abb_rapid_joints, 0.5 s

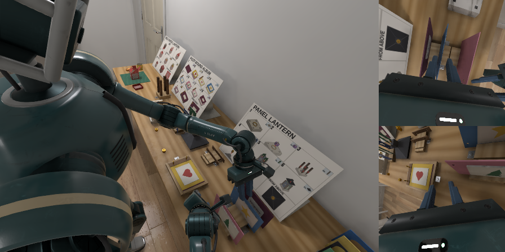R joints 28 55 -68 128 35 -44 -132, 354 -86 94, 38 57 -73, 49 -79 -37, 33. L joints 55 -3 -59 68 -125 79 -27, 497 -131 135, 6 -41 -91, -99 -11 -2, 22. Torso joints 473. Base. Camera 164 -336 714, 31 69 -66, 93 -35 7
T_ROB_R: MoveAbsJ [28.5,55.5,-67.6,128.0,35.3,-43.5,-131.7], vmax, fine, tool0;
T_ROB_R: g_MoveTo 32.9;
T_ROB_L: MoveAbsJ [55.0,-3.3,-59.4,67.9,-125.2,79.3,-27.3], vmax, fine, tool0;
T_ROB_L: g_MoveTo 22.5;
Set_torso [472.9];
Set_base [0.0,0.0,0.0];

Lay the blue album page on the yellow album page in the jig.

T_ROB_L: MoveAbsJ [53.3,-8.3,-62.1,56.8,-127.1,71.2,-30.7], vmax, fine, tool0;
Set_base [-0.2,0.0,0.0];
